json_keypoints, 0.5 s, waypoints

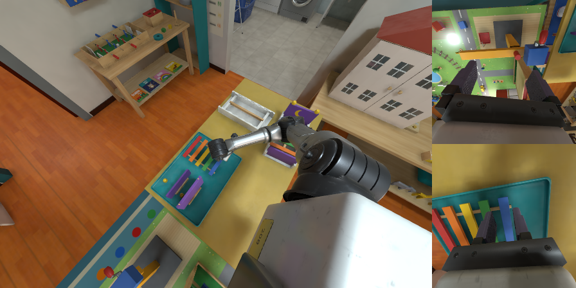R 320 -315 70, -1 -31 -95, -100 2 0, 34. L 349 383 329, 8 -5 -100, -28 -96 2, 94. Base. Head -57 64. Camera 194 -51 795, 24 -36 -90, -84 -55 0
{"right": {"points": [321.1, -277.1, 183.9, 347.3, -315.1, 69.9, 293.3, -313.9, 69.9]}, "left": {"points": [338.9, 389.1, 448.4, 333.0, 328.6, 330.3, 365.1, 438.0, 327.7]}, "base": [0.0, 0.0, 0.000], "head": [-0.993, 1.125]}

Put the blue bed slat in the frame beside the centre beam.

{"right": {"points": [321.6, -270.3, 142.0, 347.5, -308.6, 28.0, 293.5, -306.9, 28.0]}, "left": {"points": [338.8, 389.2, 448.2, 332.9, 328.7, 330.1, 364.9, 438.0, 327.5]}, "base": [0.1, 0.0, 0.000], "head": [-0.991, 1.125]}
